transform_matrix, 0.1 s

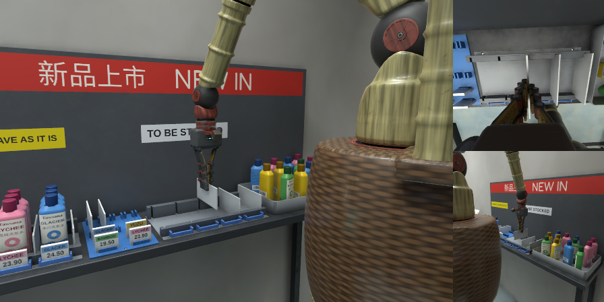R 574 -61 110, 0 0 -100, -42 -91 0, 3. Base. Camera -35 662 368, 58 -80 -16, -81 -59 0
matrix: 0.909 -0.416 -0.003 0.574 -0.416 -0.909 -0.002 -0.061 -0.002 0.003 -1.000 0.110; gripper: 0.003
base: 0.000 0.000 0.000

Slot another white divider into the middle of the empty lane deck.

matrix: 0.909 -0.416 -0.003 0.574 -0.416 -0.909 -0.002 -0.061 -0.002 0.003 -1.000 0.105; gripper: 0.000
